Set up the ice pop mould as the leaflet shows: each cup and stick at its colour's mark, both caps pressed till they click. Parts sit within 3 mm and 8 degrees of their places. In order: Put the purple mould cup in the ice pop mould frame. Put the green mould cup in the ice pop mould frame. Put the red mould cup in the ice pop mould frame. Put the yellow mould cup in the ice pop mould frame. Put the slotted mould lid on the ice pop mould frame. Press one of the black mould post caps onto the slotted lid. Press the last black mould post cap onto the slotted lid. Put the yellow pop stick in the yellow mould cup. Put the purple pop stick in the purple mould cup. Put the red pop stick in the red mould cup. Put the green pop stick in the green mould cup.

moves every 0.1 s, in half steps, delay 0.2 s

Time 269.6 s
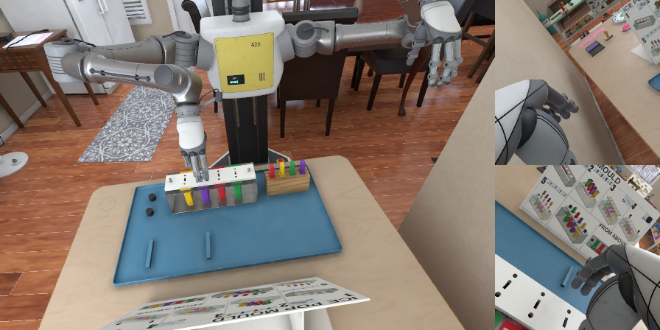C543 R454626388498600499511499401066t512509634i526591635m507591635r489545565e367565441 L603579415500600500489500599104t509510633i525388635m507387635r489387631e641581499

R389512479r500500503e441504570
R391518480499498498500e449500569
R395526478
R405546481501500497500
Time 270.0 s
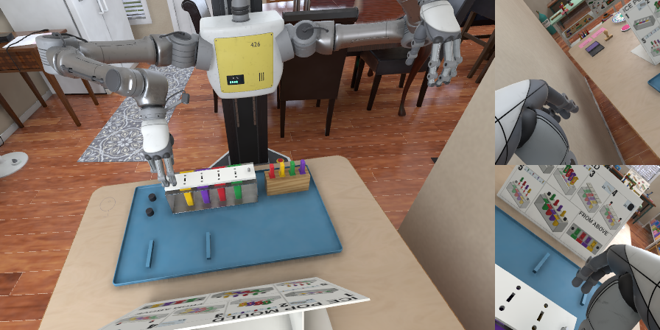C543 R431628384499600500511500401067t512509634i526592635m507592635r489543571e354566457 L603579415500600500489500599104t509510633i525388635m507387635r489387631e641581499

R421568485
R449586490
R475594497
R492580501
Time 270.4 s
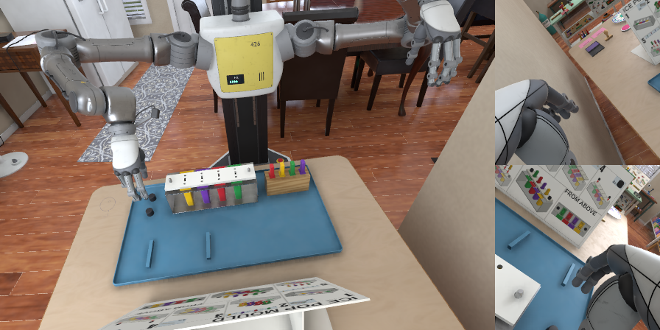C543 R413639380500600501512501401067t512509634i526592635m507592635r489543571e349570464 L603579415500600500489500599104t509510633i525388635m507387635r489387631e641581499

R499556503
R501526502
R501508504
hold
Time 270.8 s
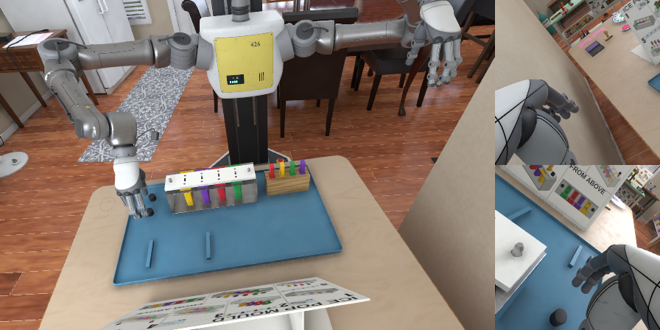C543 R411654379500600501512501401067t512509634i526592635m507592635r489543571e349574462 L603579415500600500489500599104t509510633i525388635m507387635r489387631e641581499

hold
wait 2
R501506502t501503500i500496500m499496500
R503516501t501507500i500493500m499493500
R502524499t502510500i500490500m500490500
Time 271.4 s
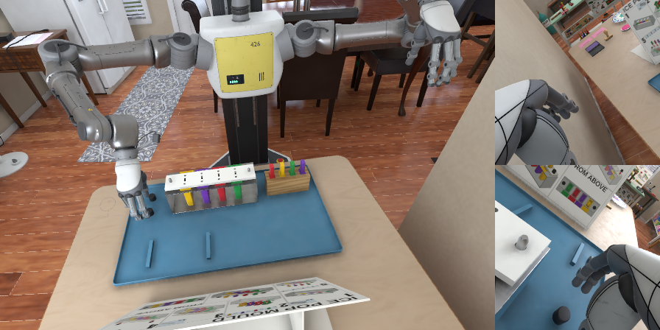C543 R411655380500600500512500401066t512509634i526592635m507592635r489543571e349575462 L603579415500600500489500599104t509510633i525388635m507387635r489387631e641581499

R500526500498500501500t502511500i500489500m500489500
R499524503t502510500i500489500m500489500
R500518504t502509500i500489500m500489500
R501510502t501509500i500489500m500489500
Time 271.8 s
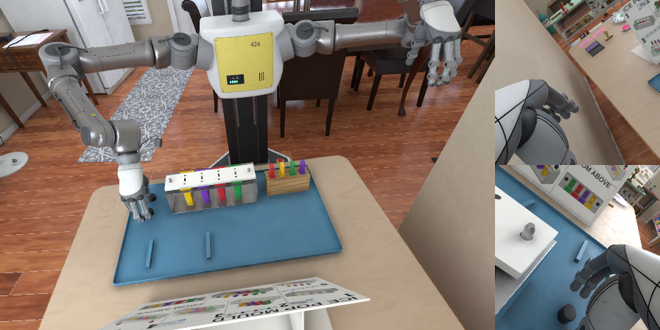C543 R411660379500600500512500401043t514521634i526580635m507580635r489543571e349577460 L603579415500600500489500599104t509510633i525388635m507387635r489387631e641581499

Rt501509500i500489500m500489500
Rt502510500i500495500m500494500
Rt501509500i500495500m500494500
R499494503t500503499i499497499m500497498
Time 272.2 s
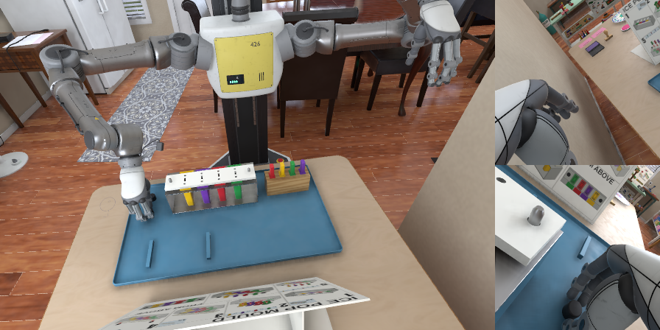C543 R411662379500600500512500401018t515532634i526566636m507566636r489543571e349578460 L603579415500600500489500599104t509510633i525388635m507387635r489387631e641581499

R501474502t501512496i498491497m500491496r500500498
R503448503t502523490i497487494m499487493r500500497
R510416505t502526489i498487495r500500497
R521396509t503527489i498486495m499487494r500500497e502458510
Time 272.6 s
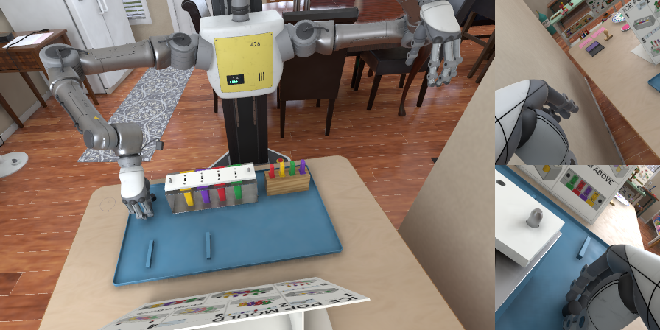C543 R411659379500600500512500401014t516534634i526564635m507563635r489544570e349576461 L603579415500600500489500599104t509510633i525388635m507387635r489387631e641581499

R541392516t502526490i497485495r500500497
R558400523t502525491r500500497
R575414529t502525491r500501497
R580432529t502526490r500501497
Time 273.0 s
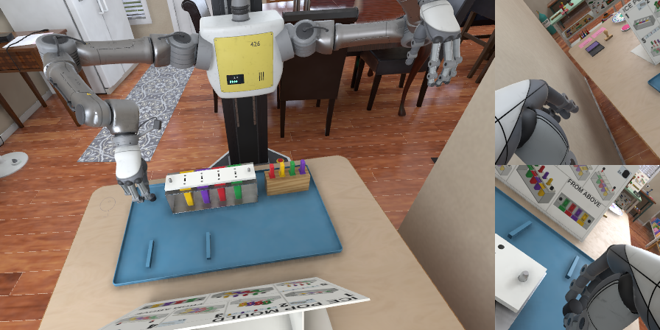C543 R417638382500600499512499401012t516535633i526564635m507563635r489544566e350568462 L603579415500600500489500599104t509510633i525388635m507387635r489387631e641581499

R563474525t502526490r500501497
R538510515t502526490m499488495
R516518509t502526490r500501498
Rt502526490
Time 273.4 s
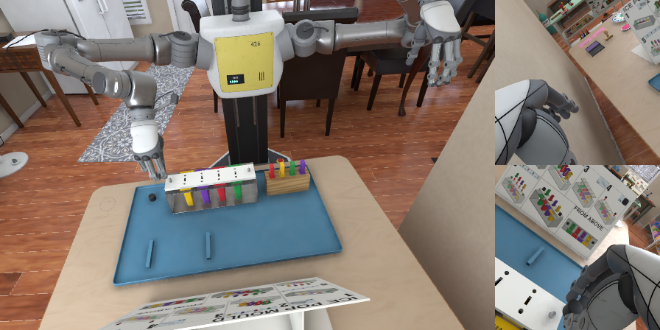C543 R432629387500600499512499401012t516535633i525564635m506563635r489545562e354566456 L603579415500600500489500599104t509510633i525388635m507387635r489387631e641581499

Rt501526490r500502499
Rt501526490
R500500500t501526490
R500504500t501526490
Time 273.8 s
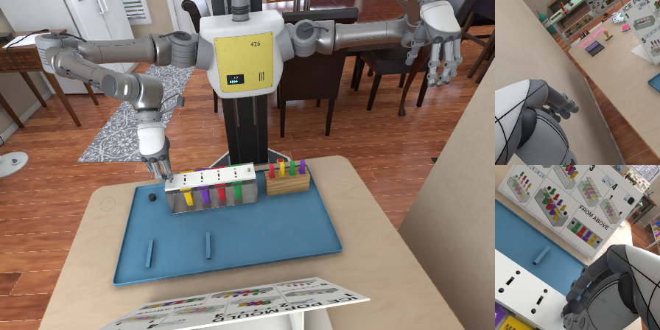C543 R433630387500600500512500401012t516535633i525564635m505562635r489546560e354567455 L603579415500600500489500599104t509510633i525388635m507387635r489387631e641581499

R501508502t501526490
R501510502t501526490
R499510503t501526490
R499510503t500525490
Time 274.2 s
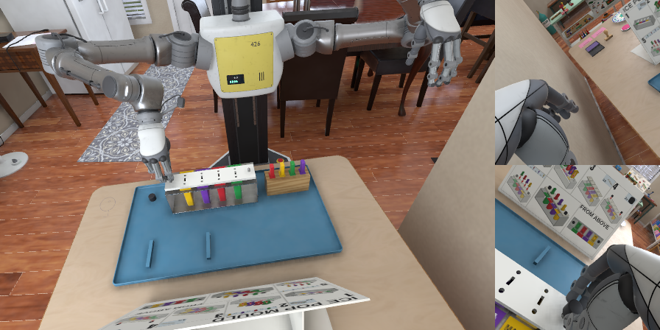C543 R433632387500600500512500401012t516535633i525564635m505562635r489547560e355567455 L603579415500600500489500599104t509510633i525388635m507387635r489387631e641581499

R499510503t500525490
R499508503t500525490
R498508501t500525490
R500508500t500525490i498484494
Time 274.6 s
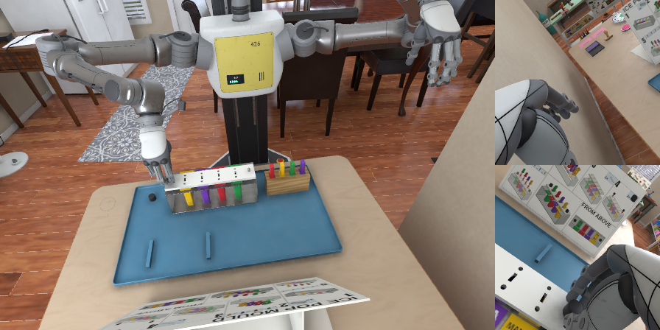C543 R433634387500600500512500401012t516535633i525564635m505562635r489547560e355568454 L603579415500600500489500599104t509510633i525388635m507387635r489387631e641581499

R501510502t500525491
R501512502t499525491
R499514503t499525491i497486495
R499514503t499526490
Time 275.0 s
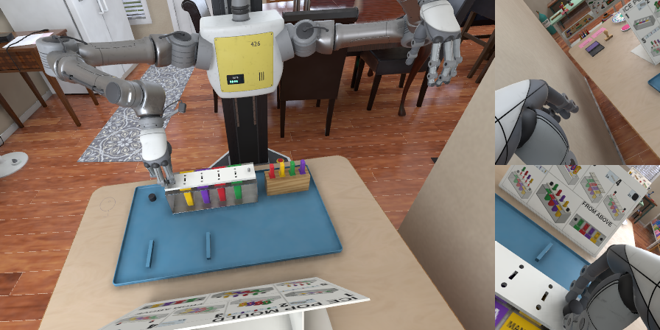C543 R433635387500600499512499401011t516535633i527562635m505562635r489547560e355569454 L603578415500600500489500599104t509510633i525388635m507387635r489387631e641581499

R500498500t499526490i497488495m501489495
R500498500t499526490
Rt499526490
Rt499526490
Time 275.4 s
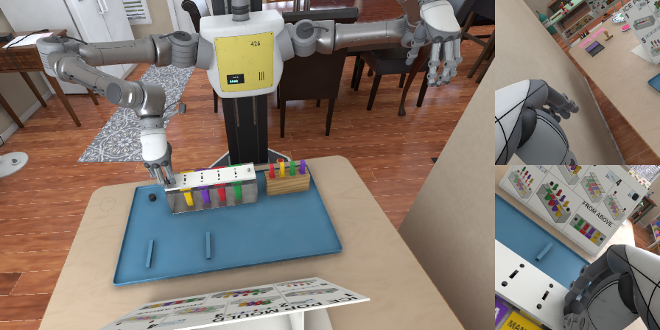C543 R433635387500600500512500401011t516534633i527562635m506562635r489547560e355569454 L603579415500600500489500599104t509510633i525388635m507387635r489387631e641581499

R501500502t499527490
Rt499527490
Rt499515496i498493498m500494498
R501498502t500501500i500499500m500499500
Rt500499500i500501500m500501500
R501498502
R501486504t500500499i500501499m500501499
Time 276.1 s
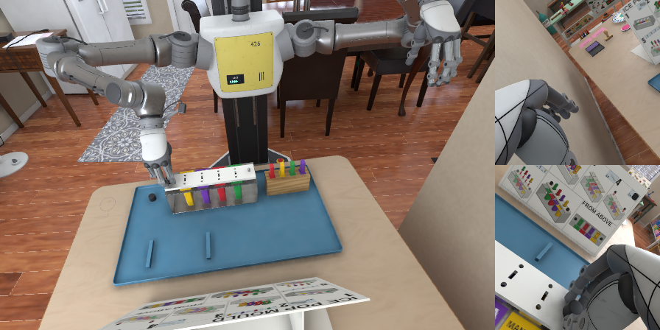C543 R433635387500600500512500401014t516533634i527562635m507563635r489547560e355569454 L603579415500600500489500599104t509510633i525388635m507387635r489387631e641581499

R500466504i500501500m500501500
R493446505t499497499i500504499m500503499
R479432508t499493500i499510500m500510499r500498505
R458454514t498490501i499513501m500513500r500497507
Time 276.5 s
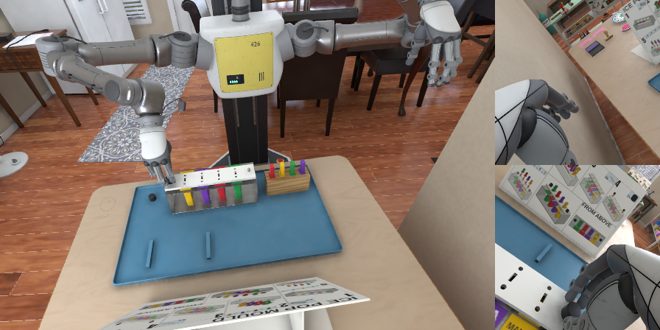C543 R433631387500600500512500401016t516532633i527564635m507565635r489547560e354567456 L603579415500600500489500599104t509510633i525388635m507387635r489387631e641581499

R435508521502500499500t498489501i499513501m500513501r500497507
R424558525t498489501i499512501m500511501r500499505
R424582525t499491500i499510500m500509500r500500504
R436590523t499495500r500500503
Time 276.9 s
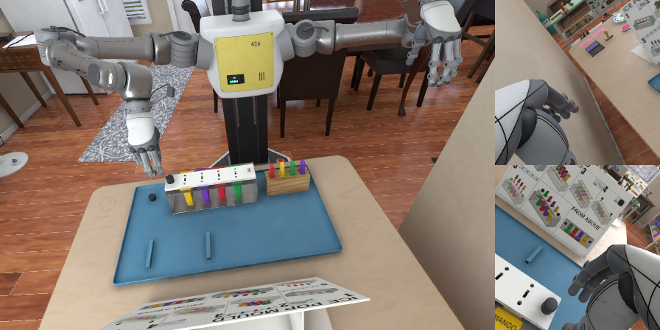C543 R423627390500600500512500401043t514520634i526579635m507579635r489544568e348565467 L603579415500600500489500599104t509510633i525388635m507387635r489387631e641581499

R453594516t500499500
R468590512
R483572506
R493546505e505510485
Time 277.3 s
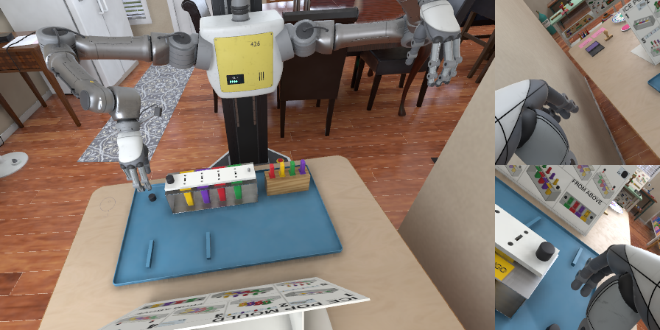C543 R411646394500600501512500401057t513514634i525587635m507587635r489544571e344569473 L603579415500600500489500599104t509510633i525388635m507387635r489387631e641581499

R499518503e505502490
R501502502
hold
hold
